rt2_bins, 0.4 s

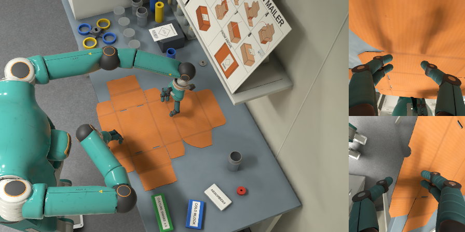R 331 77 19, 33 23 -91, 73 55 40, 59, tips 0 -39 145, 12 38 147, -12 38 147. L 583 234 37, -27 -2 -96, 22 -97 -4, 59, tips 0 39 146, 12 -38 146, -12 -38 146. Base. Camera 394 -814 1662, 11 52 -85, 99 -14 4

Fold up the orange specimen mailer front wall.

0 130 131 123 131 123 123 135 128 128 128 128 128 128 128 128 128 128 127 122 128 128 128 134 128 128 128 128 128 128 128 128 128 128 128 128
